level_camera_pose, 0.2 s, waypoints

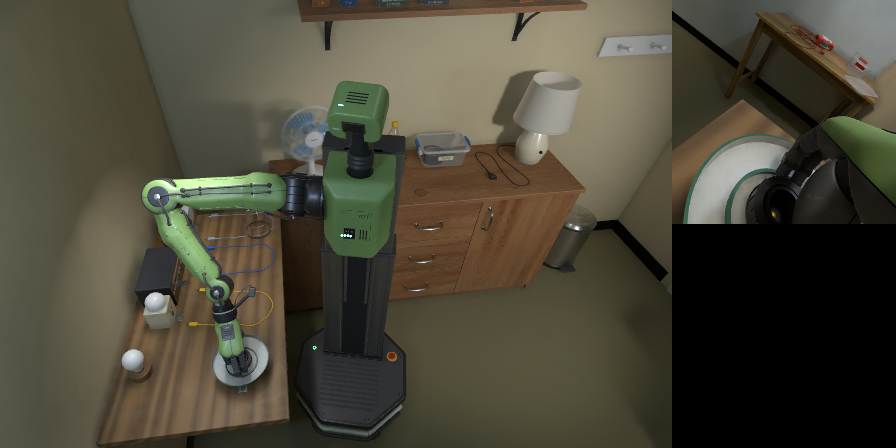R -272 1059 569, 3 100 0, 23 -1 -97, 58, tips 14 9 124, 24 82 125, 6 82 125, -10 40 63. Base. Camera 1120, 0 68 73, 100 0 0
R432765392503600500523499403058t500500500i500500500m500500500r500500500 B500500500

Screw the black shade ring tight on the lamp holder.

R432766392502600500565499424061t500499500i500501500m501501499
